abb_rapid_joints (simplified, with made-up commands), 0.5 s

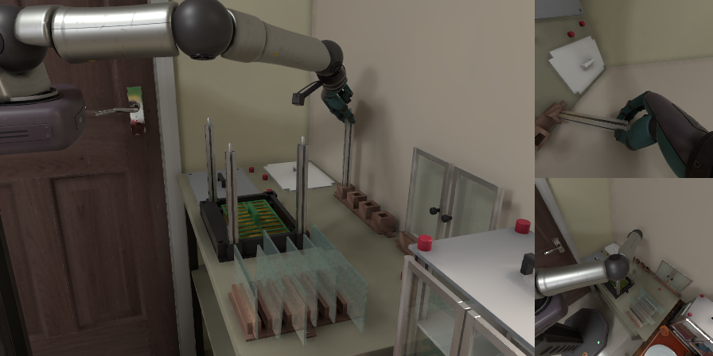R joints 27 87 73 58 -47 31 -94, 793 126 229, 64 0 -77, 0 100 0, 14, tips 15 32 124, 23 61 126, 6 60 125, -9 41 61, -21 40 55. Torso joints 839. Base. Camera 245 -941 506, 27 90 -35, 96 -29 -1
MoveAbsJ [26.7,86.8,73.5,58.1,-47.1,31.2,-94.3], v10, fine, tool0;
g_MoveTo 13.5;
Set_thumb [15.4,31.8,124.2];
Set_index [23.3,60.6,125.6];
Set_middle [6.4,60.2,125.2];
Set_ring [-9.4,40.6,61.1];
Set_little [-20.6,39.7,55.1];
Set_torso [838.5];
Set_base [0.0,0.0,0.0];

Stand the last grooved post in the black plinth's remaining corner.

MoveAbsJ [27.3,82.6,73.8,59.6,-46.1,33.0,-91.8], v60, fine, tool0;
g_MoveTo 0.1;
Set_thumb [17.1,51.3,117.6];
Set_index [21.6,48.5,121.6];
Set_middle [5.6,50.4,121.2];
Set_ring [-10.0,41.0,57.9];
Set_little [-20.6,39.7,52.9];
